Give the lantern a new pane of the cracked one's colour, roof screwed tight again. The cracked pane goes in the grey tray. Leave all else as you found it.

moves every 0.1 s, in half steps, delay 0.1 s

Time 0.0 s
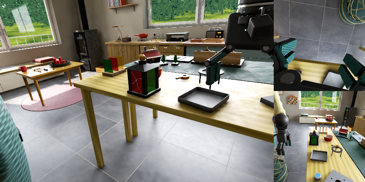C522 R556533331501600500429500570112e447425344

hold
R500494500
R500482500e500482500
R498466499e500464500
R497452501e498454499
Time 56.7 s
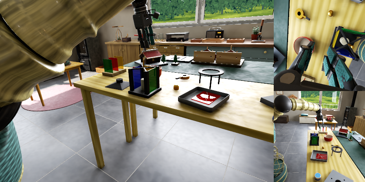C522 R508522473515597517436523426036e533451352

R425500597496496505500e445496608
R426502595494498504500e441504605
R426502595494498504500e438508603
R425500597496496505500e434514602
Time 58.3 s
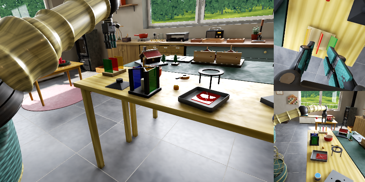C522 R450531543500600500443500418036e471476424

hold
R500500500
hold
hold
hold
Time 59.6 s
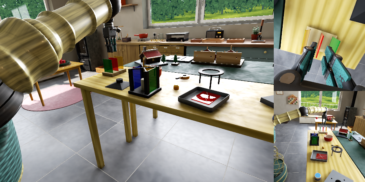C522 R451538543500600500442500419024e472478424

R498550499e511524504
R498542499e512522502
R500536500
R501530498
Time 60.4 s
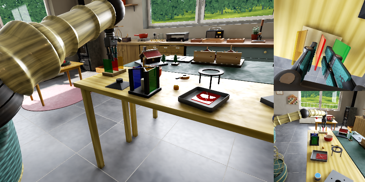C522 R451552543500600500441500419024e475484425

R500500500500500500476
hold
hold
hold
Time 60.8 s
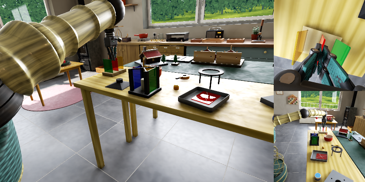C522 R451552543500600500441500419003e475484425

R498496499
R498480499
R500462500
R500444500
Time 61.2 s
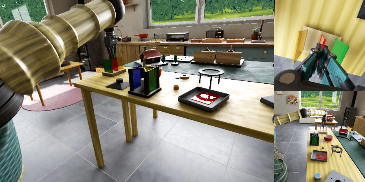C522 R451550543500600500441500419002e475483425

R500430500
R498408499e485470495
R499392497e479466495
R503392492e480460489
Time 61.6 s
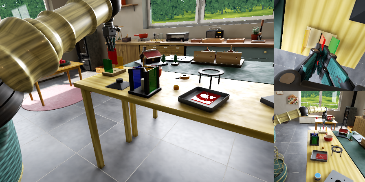C522 R451533543500600500441500419002e472477424

R508398482e496456482
R520422452
R535446421500502500500
R545466399
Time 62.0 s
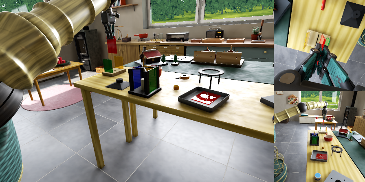C522 R454514536501600500441501419002e474467419

R547478391e607446407
R545484391e601458407
R545484391e593466407
R546482389
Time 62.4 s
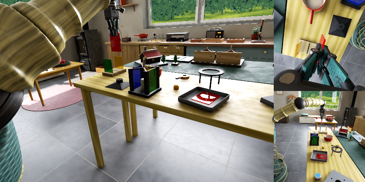C522 R464509513501600501441501420002e496454400

R546484389
R546484389497502501500
R545484391e569486401
R546486389e567494400
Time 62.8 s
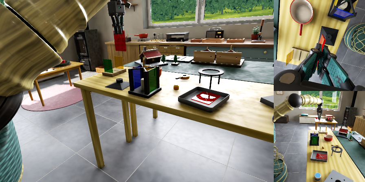C522 R476505487500600501440501420002e517446373

R546486389e562498398
R546486389e558502397
R546486389e554506396
R547490391e550512396
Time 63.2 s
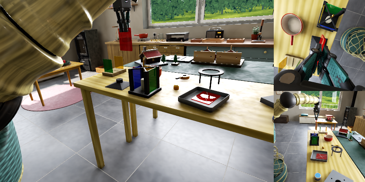C522 R485502466500600501440501420002e527446357

R545496391498502499500e548520396
R543506396
R538520407
R527544433497500501500
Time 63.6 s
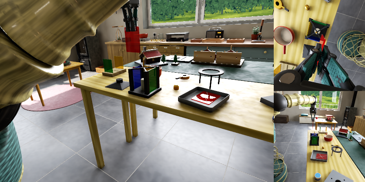C522 R495502444501600501439501421002e538450334

R515566463
R507564485e520530490
R501548496e515524501
R498526499
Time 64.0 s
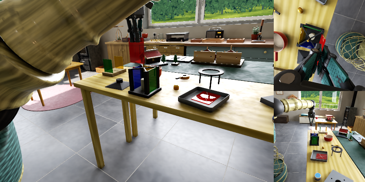C522 R498515437500600500439500421002e545458326

hold
R498498499
hold
R500502500
